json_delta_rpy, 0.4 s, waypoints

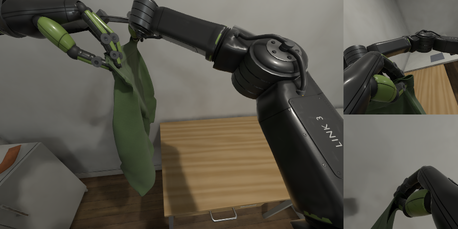R 696 80 1391, 67 18 -72, 71 12 69, 0, tips 15 45 122, 21 55 126, 3 54 125, -12 48 122, -28 50 109. L 359 84 1383, -9 -57 -82, -31 79 -52, 0, tips 16 -47 121, 20 -60 126, 4 -57 124, -12 -53 122, -27 -55 110. Base. Head -6 38. Camera 111 -7 1449, 79 -9 -61, -11 -99 0

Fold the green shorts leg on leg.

{"right": {"position": {"x": 0.3, "y": 0.0, "z": 0.1}, "rotation": {"roll": 0.0, "pitch": -0.1, "yaw": 0.0}, "thumb": {"thumb_x": 4.0, "thumb_y": 23.8, "thumb_z": -12.1}, "index": {"index_x": -1.6, "index_y": -17.8, "index_z": -7.5}, "middle": {"middle_x": 1.5, "middle_y": -5.9, "middle_z": -3.4}, "ring": {"ring_x": 0.0, "ring_y": -0.1, "ring_z": 0.0}, "little": {"little_x": 0.0, "little_y": -0.1, "little_z": 0.0}}, "left": {"position": {"x": -0.4, "y": 0.1, "z": 0.3}, "rotation": {"roll": 0.0, "pitch": 0.0, "yaw": 0.1}, "thumb": {"thumb_x": 2.7, "thumb_y": -20.3, "thumb_z": -10.8}, "index": {"index_x": -0.2, "index_y": 19.3, "index_z": -8.3}, "middle": {"middle_x": 0.3, "middle_y": 5.3, "middle_z": -2.4}, "ring": {"ring_x": 0.1, "ring_y": 0.6, "ring_z": -0.2}, "little": {"little_x": -0.5, "little_y": -0.1, "little_z": -0.3}}}
